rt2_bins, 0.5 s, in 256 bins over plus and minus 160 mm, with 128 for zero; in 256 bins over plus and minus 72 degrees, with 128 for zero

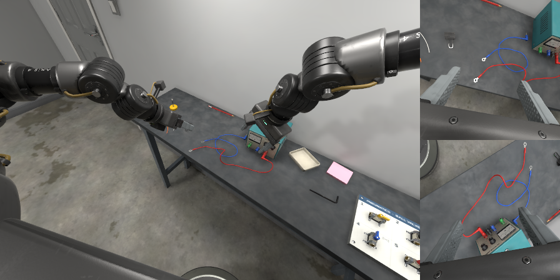R 536 -14 208, 17 30 -94, 61 72 34, 84. L 556 248 195, 58 -31 -76, -35 -93 11, 87. Camera 128 20 612, 66 18 -73, 26 -97 0

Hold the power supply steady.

0 136 125 110 161 132 66 90 155 67 130 117 131 128 81
